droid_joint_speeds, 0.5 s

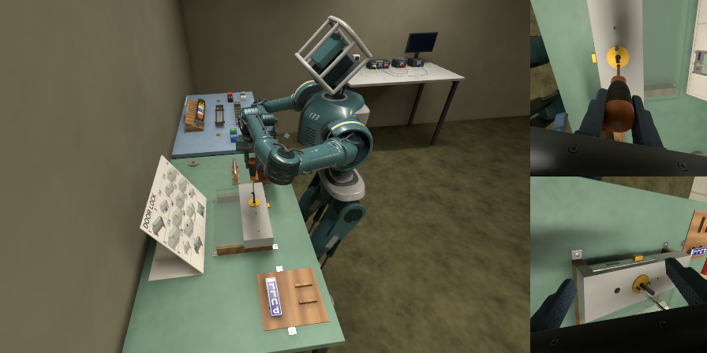R joints 63 40 -73 139 -107 72 -104, 276 -10 173, 0 53 -85, -31 81 50, 110. L joints 104 36 -89 118 104 -93 -26, 365 98 265, 1 0 -100, 95 -32 1, 28. Torso joints 435. Base. Camera 429 1019 887, -10 -80 -59, -99 13 -1

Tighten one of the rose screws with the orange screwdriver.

[0.00, 0.00, 0.00, 0.00, 0.00, 0.00, 0.00, 0.00, -0.13, 0.00, 0.14, -0.01, -0.06, -0.11, -2.21, 1.00, 0.000, 0.000, 0.000, 0.000]
